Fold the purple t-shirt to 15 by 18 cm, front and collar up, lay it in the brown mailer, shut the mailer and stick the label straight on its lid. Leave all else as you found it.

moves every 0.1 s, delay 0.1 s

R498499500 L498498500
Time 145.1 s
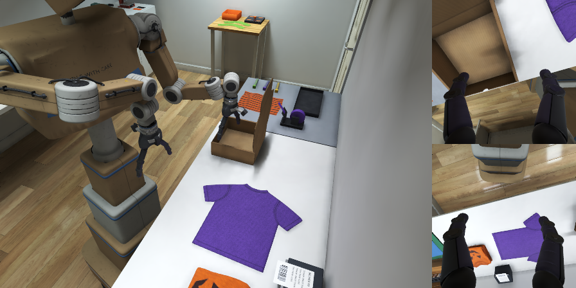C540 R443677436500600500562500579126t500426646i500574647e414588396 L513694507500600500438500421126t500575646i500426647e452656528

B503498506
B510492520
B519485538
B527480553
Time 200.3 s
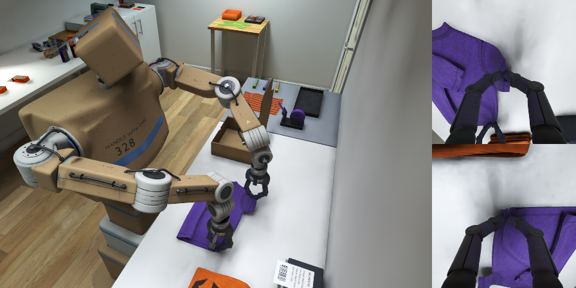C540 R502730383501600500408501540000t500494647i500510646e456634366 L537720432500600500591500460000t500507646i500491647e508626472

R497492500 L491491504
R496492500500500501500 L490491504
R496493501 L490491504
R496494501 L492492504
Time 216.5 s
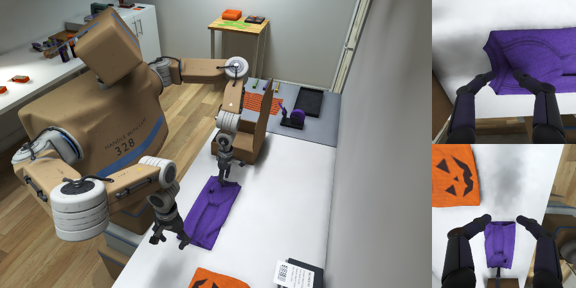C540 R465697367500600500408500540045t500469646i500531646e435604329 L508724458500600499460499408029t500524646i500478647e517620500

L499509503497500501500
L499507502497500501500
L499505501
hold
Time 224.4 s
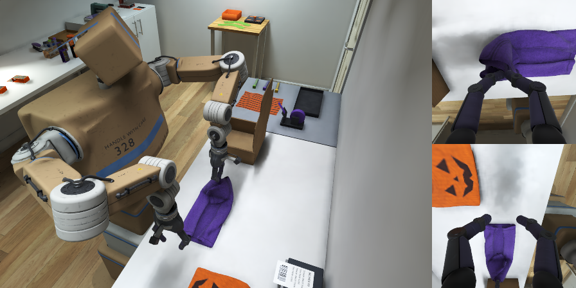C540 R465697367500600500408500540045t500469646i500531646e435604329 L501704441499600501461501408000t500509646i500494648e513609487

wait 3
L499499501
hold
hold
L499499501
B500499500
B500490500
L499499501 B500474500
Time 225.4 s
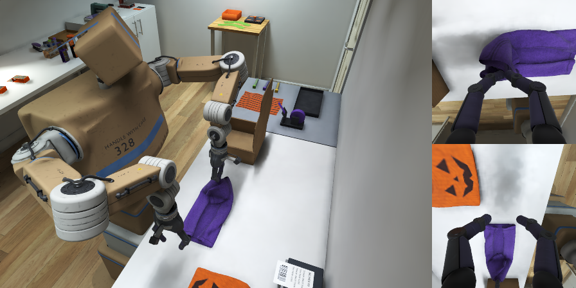C540 R464697367500600500408500540045t500469646i500531646e435604329 L500704441499600501461500408000t500509646i500494648e513609487

B501459500
B501450500
B501447499
B500452499
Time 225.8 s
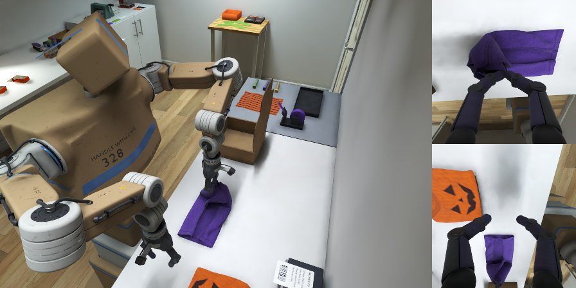C540 R457697351500600500408500540045t500469646i500531646e429604315 L493704425499600501460501408000t500509646i500494648e507609473

B500465500
B500481500
hold
L501499504499500500500
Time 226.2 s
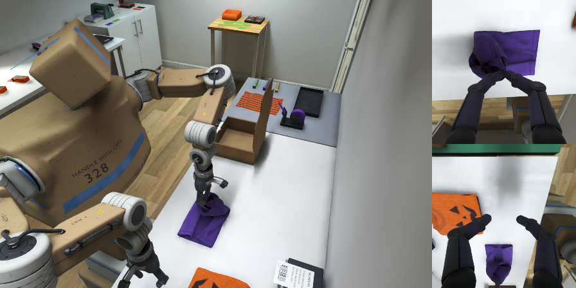C540 R452697339500600500408500540045t500469646i500531646e423604302 L488704414499600501460501408000t500509646i500494648e501609460

hold
hold
R498499499 L498498499
hold
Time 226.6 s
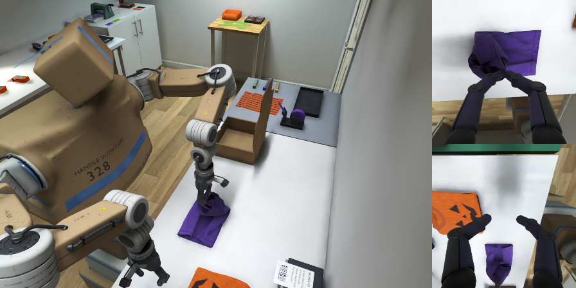C540 R452697340500600500408500540045t500469646i500531646e423604302 L488704414499600500460500408000t500509646i500494648e501609460

hold
hold
hold
L498501497
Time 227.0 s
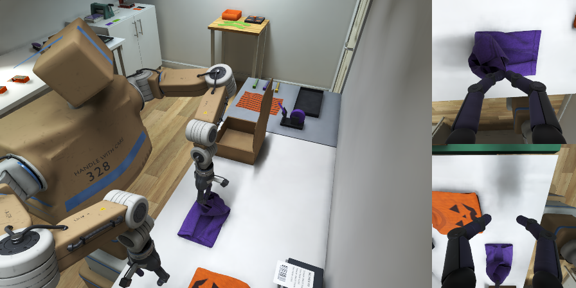C540 R452697340500600500408500540045t500469646i500531646e423604302 L489704415499600500460500408000t500509646i500494648e501609460

L497502495
L496504493
L496504492
L496505491
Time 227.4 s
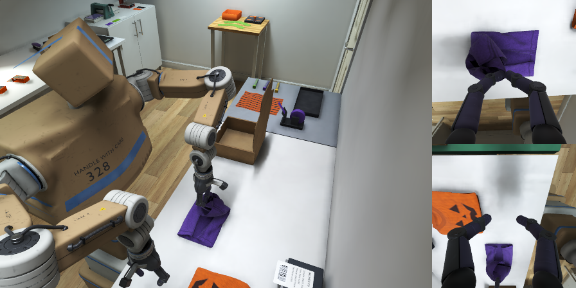C540 R452697340500600500408500540045t500469646i500531646e423604302 L488705412499600500460500408000t500509646i500494648e500610458

L496506491
L495507491
L495508491499500499500
L495508491
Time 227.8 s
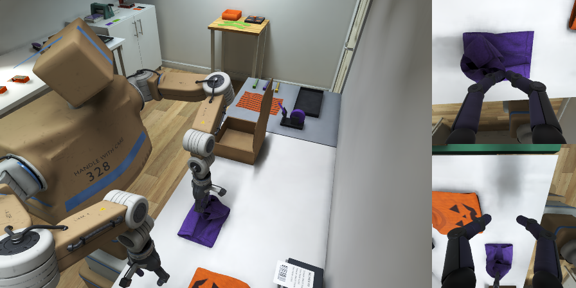C540 R452697340500600500408500540045t500469646i500531646e423604302 L486708408499600500460500408000t500509646i500494648e499612453

L496509492
L496509492
L496510492
L496510493
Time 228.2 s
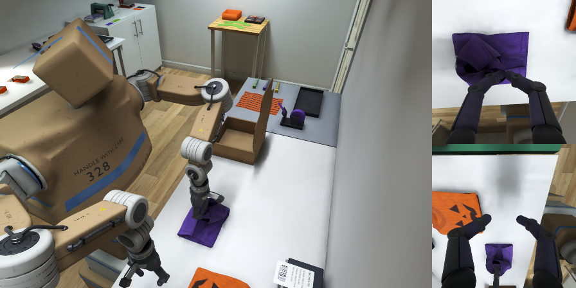C540 R452697340500600500408500540045t500469646i500531646e423604302 L485713404500600500460500408000t500509646i500494648e498616449

L496510494
L497509496
L497508496
L497507497
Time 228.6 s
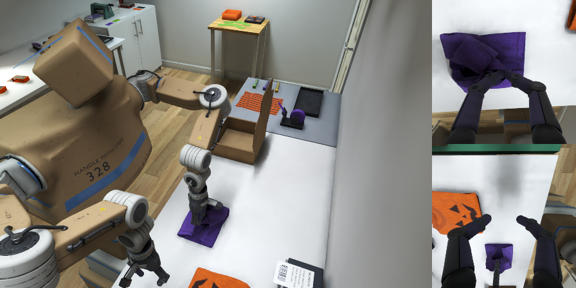C540 R452697340500600500408500540045t500469646i500531646e423604302 L484717401500600500460500408000t500509646i500494648e497619446

L497506497
L498503499
hold
L500499501
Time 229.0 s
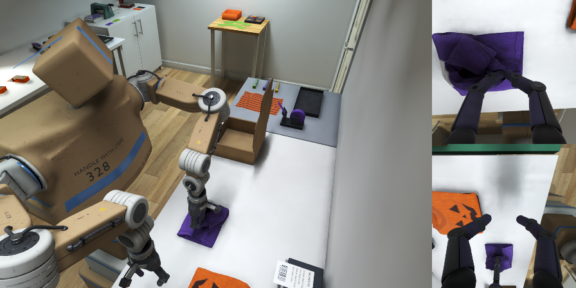C540 R452697340500600500408500540045t500469646i500531646e423604302 L483720400500600500460500408000t500509646i500494648e496622444

hold
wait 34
L499501500
L499504499
L498506499501500500500
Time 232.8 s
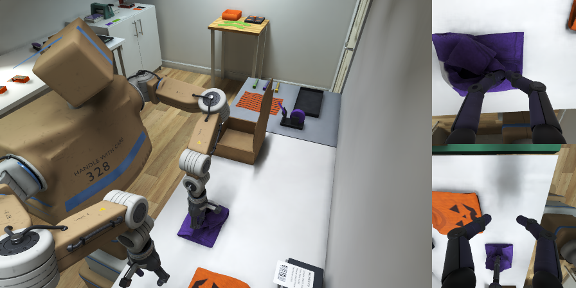C540 R452697340500600500408500540045t500469646i500531646e423604302 L483720400500600500460500408000t500509646i500494648e496622444

L498507499
L498508498
L498508498
L499506499
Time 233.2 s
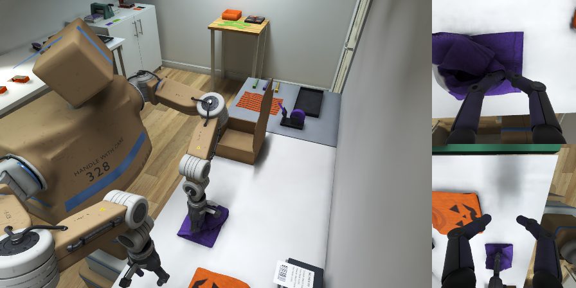C540 R452697340500600500408500540045t500469646i500531646e423604302 L483724398500600501460501408000t500509646i500494648e495624442

L499505499
hold
hold
L499499501
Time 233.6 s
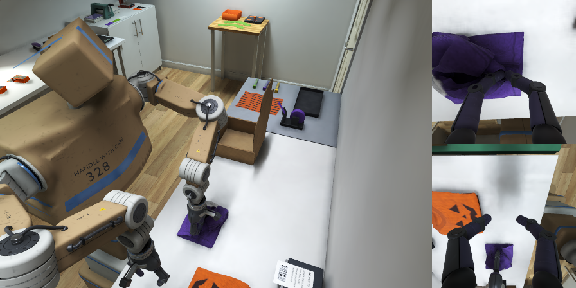C540 R452697340500600500408500540045t500469646i500531646e423604302 L482726398500600501460501408000t500509646i500494648e494626441

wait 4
Lt500483491i500526483
Lt500498497i500505494
Lt500510500i500488498
Lt500513501i500485500
Lt500513502i500483501
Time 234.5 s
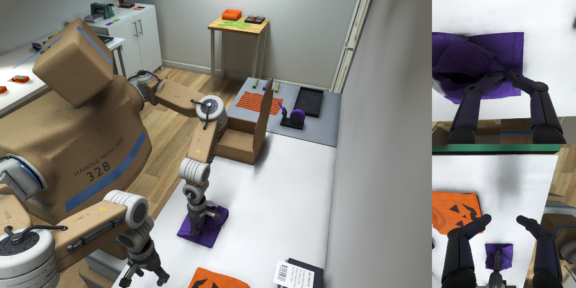C540 R452697340500600500408500540045t500469646i500531646e423604302 L482726398500600501460501408007t500514645i500490645e494626441

Lt500505501i500492501
Lt500501500
hold
L499498501
L499498500
hold
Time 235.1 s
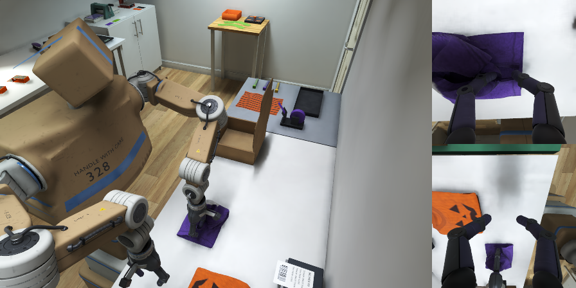C540 R452697340500600500408500540045t500469646i500531646e423604302 L482726398500600501460501408026t500522646i500479646e494626441

L498499500499500500500
hold
L499498500
L499498500
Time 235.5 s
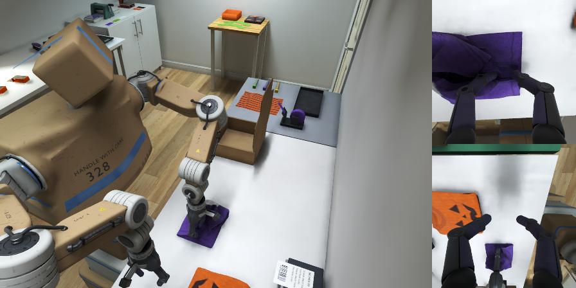C540 R452697340500600500408500540045t500469646i500531646e423604302 L482726397500600500460500408026t500522646i500479646e494626441

L498498499
L498498499
L498497499
L498496499
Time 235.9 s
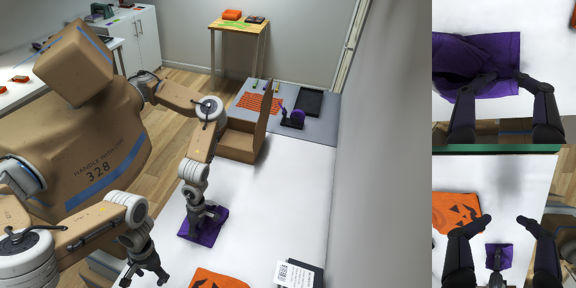C540 R452697340500600500408500540045t500469646i500531646e423604302 L482726397500600500460500408026t500522646i500479646e494626440

L498495498
L498494497
L498492497
L498490498500499500500
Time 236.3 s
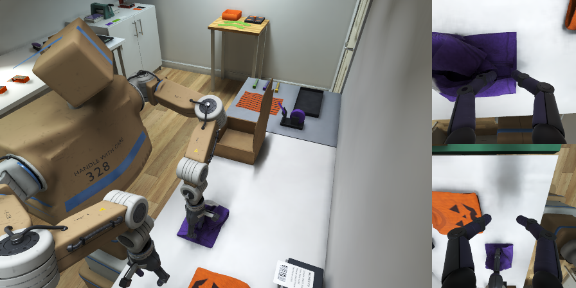C540 R452697340500600500408500540045t500469646i500531646e423604302 L481724395500600500460500408026t500522646i500479646e493625439

L498489499500498500500
L499486500500495500500
L500483501500493500500
L499480502500492500500
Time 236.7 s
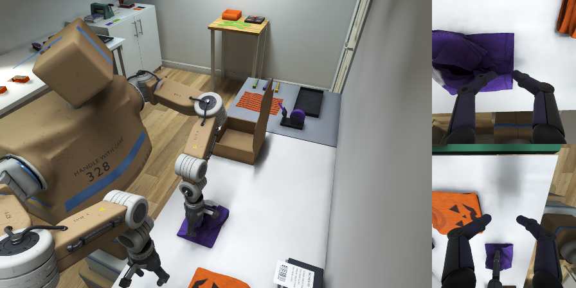C540 R452697340500600500408500540045t500469646i500531646e423604302 L481719394500600500465500406026t500522646i500479646e493623439

L499478502500491500500
L499478501500491500500
L499481501500492500500
L500484501500489500500
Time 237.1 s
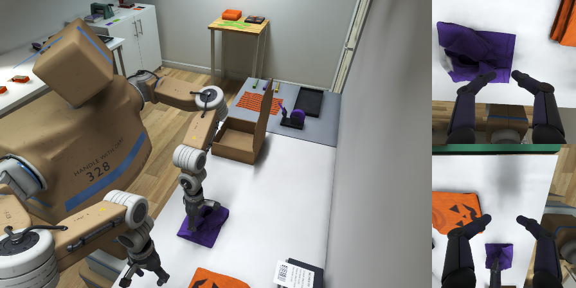C540 R452697340500600500408500540045t500469646i500531646e423604302 L481711394500600500477500403026t500522646i500479646e494618441

L500488502500486500500e499489501
L500491502500483500500e498488500
L500493502500482500500e499494500
L500493503500480501500e501499502
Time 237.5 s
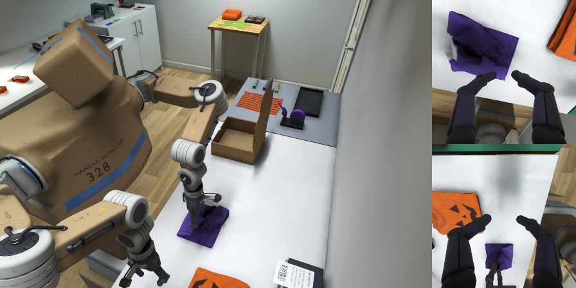C540 R452697340500600500408500540045t500469646i500531646e423604302 L481707395500600500498500400026t500522646i500479646e494613441

L500493504500481500500e501495503
L500494505500481500500e499492501
L501494505500481500500e500494502
L502494505500481500500
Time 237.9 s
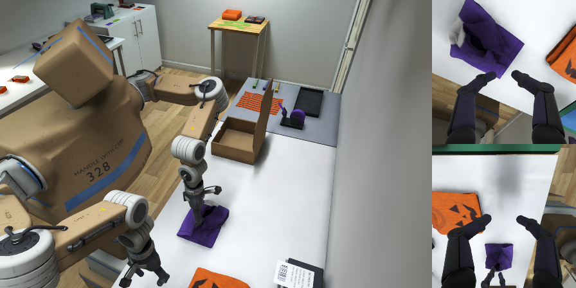C540 R452697340500600500408500540045t500469646i500531646e423604302 L481704396500600500526500403026t500522646i500479646e494611442

L501495506500482500500
L501495506500482500500
L502495506500483500500e502497505
L502496506500484500500e501492505
